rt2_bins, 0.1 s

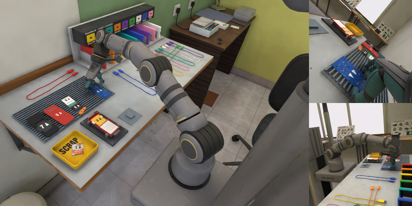R 558 -47 8, -9 0 -100, -2 100 0, 30, tips 13 10 91, 13 69 91, 5 36 62. Base. Camera 10 416 586, 35 -65 -67, -82 -56 11

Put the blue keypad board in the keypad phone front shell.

0 128 128 128 128 128 128 183 128 128 128 128 128 128 128 128 128 128 128 128
